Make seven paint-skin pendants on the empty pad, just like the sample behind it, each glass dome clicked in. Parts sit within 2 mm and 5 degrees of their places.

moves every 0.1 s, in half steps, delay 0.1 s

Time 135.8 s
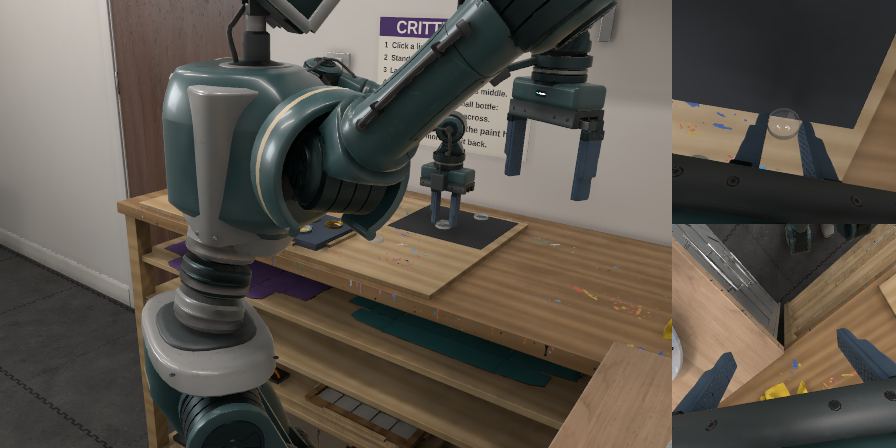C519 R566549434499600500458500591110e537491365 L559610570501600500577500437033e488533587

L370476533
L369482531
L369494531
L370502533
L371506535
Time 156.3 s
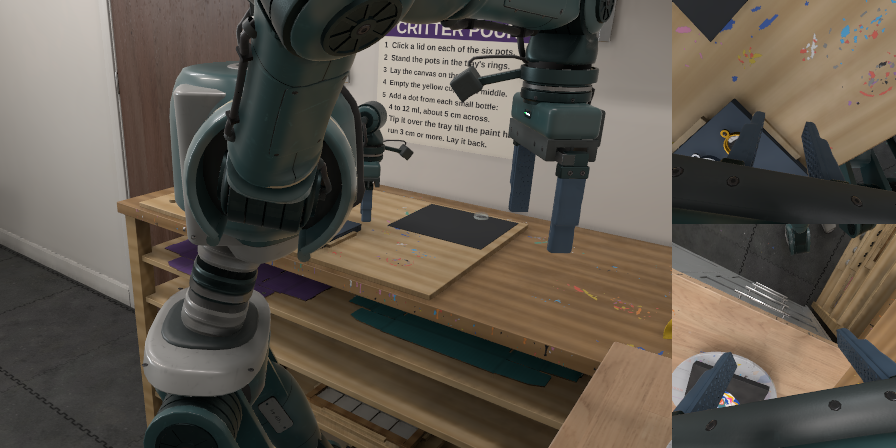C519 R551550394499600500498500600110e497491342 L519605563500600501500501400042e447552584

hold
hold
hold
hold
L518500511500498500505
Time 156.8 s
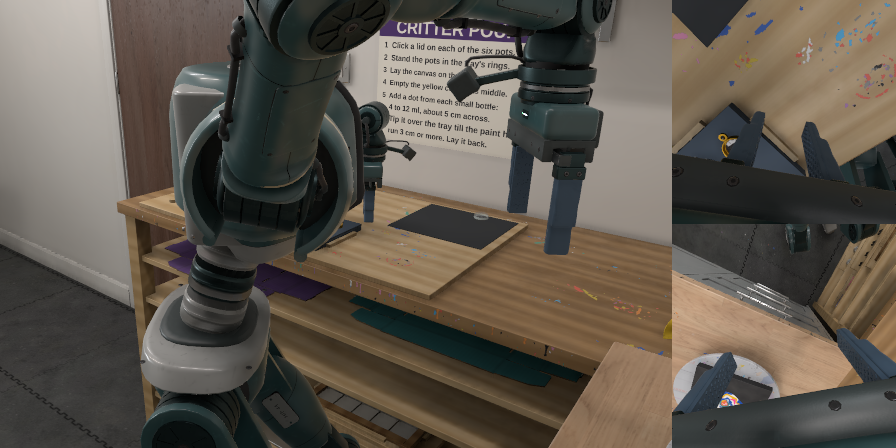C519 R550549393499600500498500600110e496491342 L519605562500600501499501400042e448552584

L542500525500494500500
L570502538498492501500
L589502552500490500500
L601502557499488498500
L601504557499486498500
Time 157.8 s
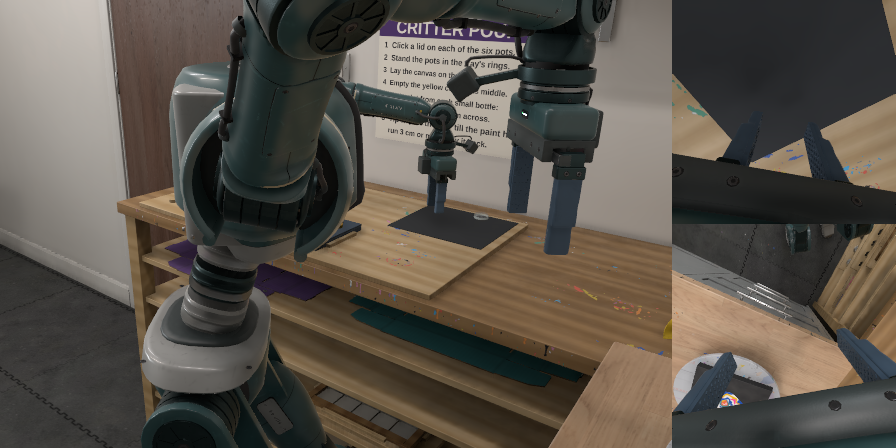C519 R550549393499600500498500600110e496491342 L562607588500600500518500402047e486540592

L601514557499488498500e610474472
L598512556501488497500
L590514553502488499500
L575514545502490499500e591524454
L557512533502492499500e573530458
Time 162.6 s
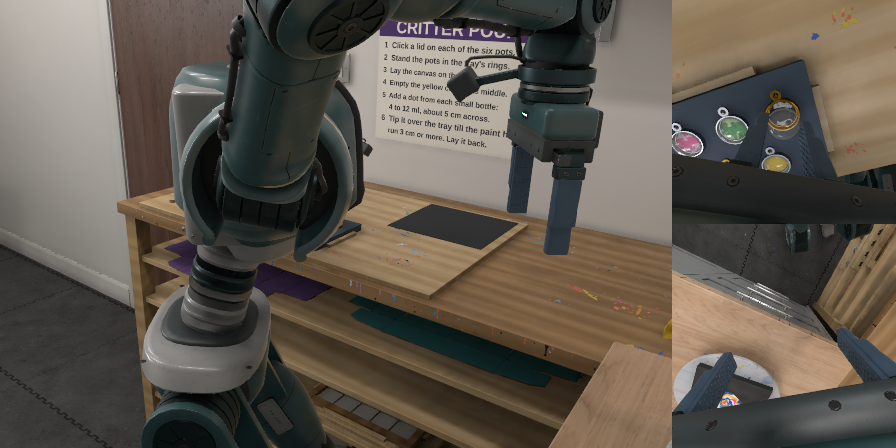C519 R550550393499600500498500600110e496490342 L500608576500600500537500407033e426551569

hold
L501510502
L502522504
L502522504
L501516502
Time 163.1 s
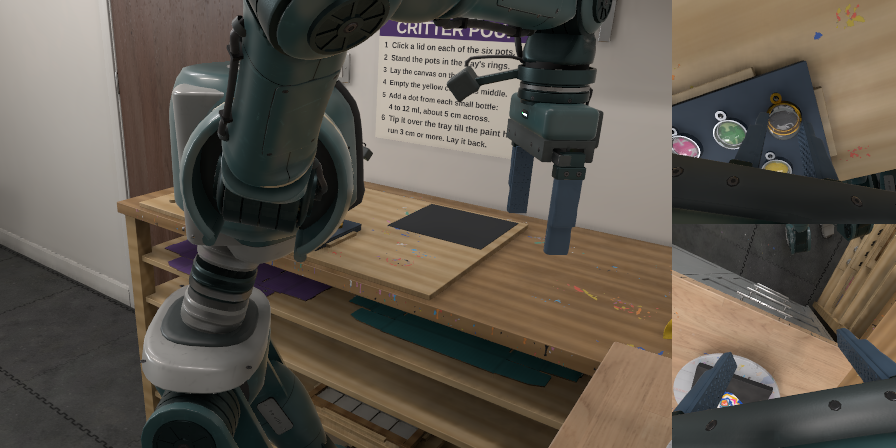C519 R550549393499600500498500600110e496490342 L501611576500600500537500407033e426551569

L500514500
L500516500e500486504
L500520500e501482506
L500524500e503484507
L500524500
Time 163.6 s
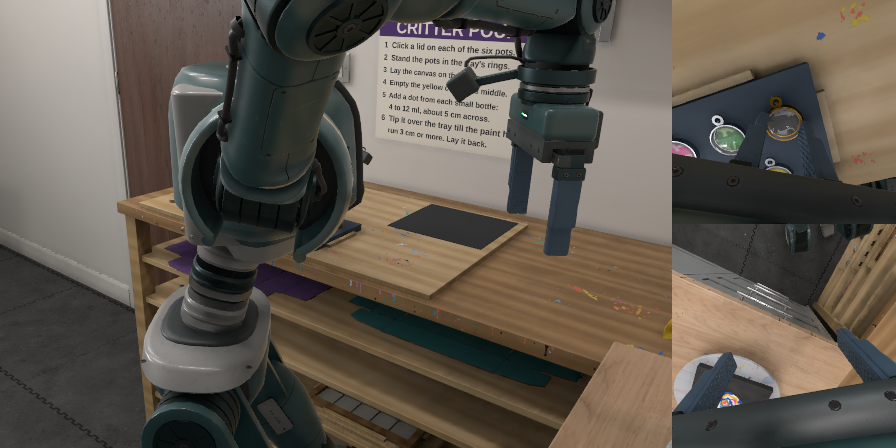C519 R550550393499600500498500600110e496490342 L501613576500600501537501407033e426549570

hold
hold
L500512500
L500504500498498501507
L500500500
L500500500500500500510
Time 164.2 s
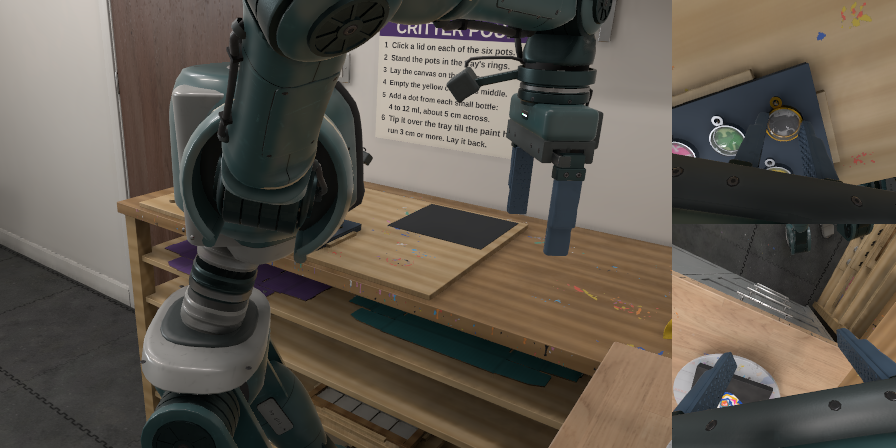C519 R550550393499600500498500600110e496491342 L501613576500600500538500407034e427548570

L500500500500500500508
L500496500
L499480498
L496464502
L489464520e489496490
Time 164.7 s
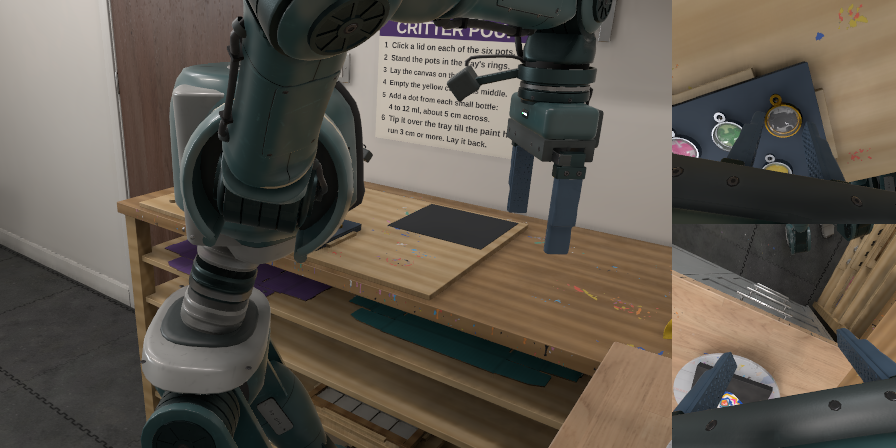C519 R550549393499600500498500600110e496491342 L501610576500600500538500407042e426547570

L478468543e484502483
L461464575e477494478
L450454597e480488480
L443450607e484488485
L442452610e493488494
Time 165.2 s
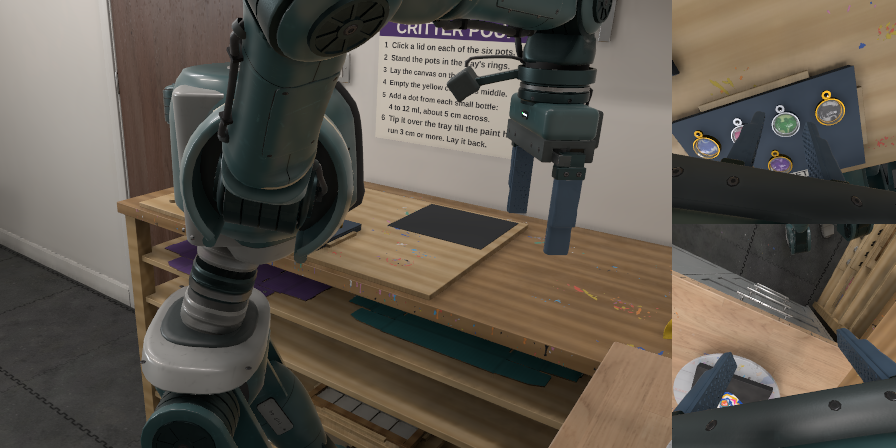C519 R550549393499600500498500600110e496491342 L491599594500600500538500407042e422545566

L442456610e502488504
L444460609e510486513
L444462609502502499500e518484520
L445466606e522482525
L456476586e525484526
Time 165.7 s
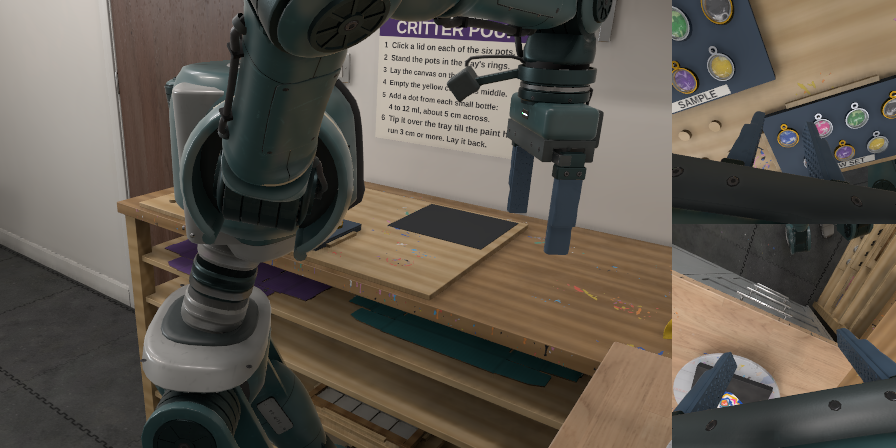C519 R550549393499600500498500600110e496490342 L475588623501600499537499407042e423542568

L470484560e520490520
L485492531
hold
hold
hold
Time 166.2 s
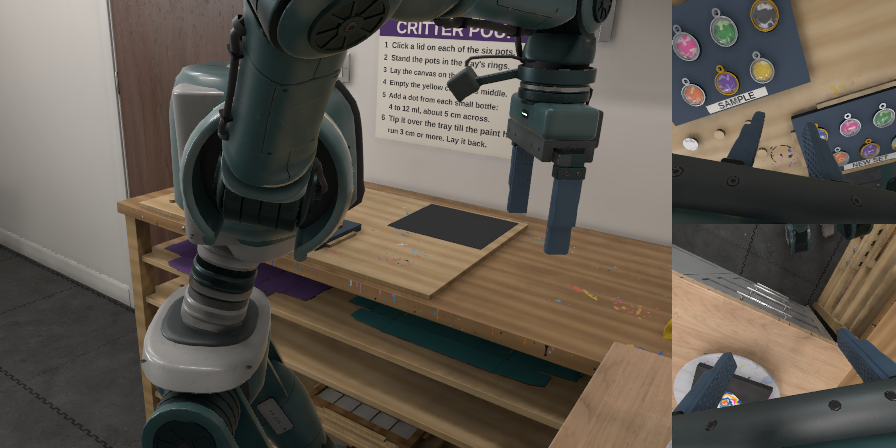C519 R550549393499600500498500600110e496490342 L470585633500600500537500407042e427540572

L500500500
hold
hold
hold
hold
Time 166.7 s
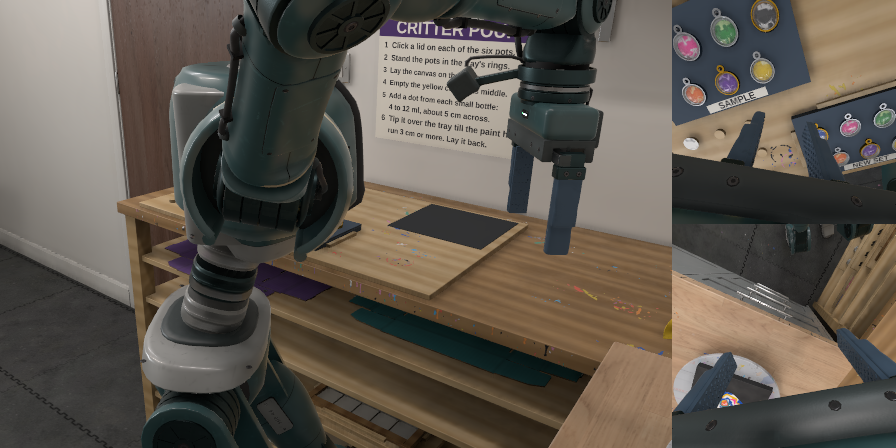C519 R550549393499600500498500600110e496490342 L470585633500600500537500407042e427540572

hold
hold
hold
hold
hold
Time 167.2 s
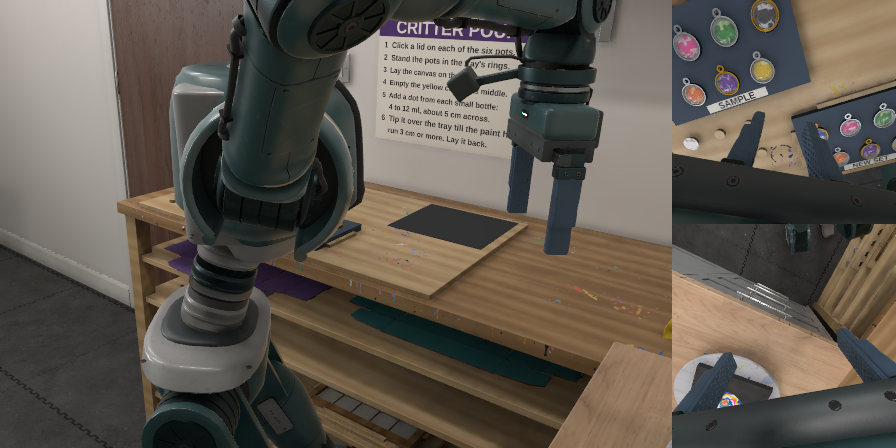C519 R550549393499600500498500600110e496490342 L470585633500600500537500407042e427540572

done
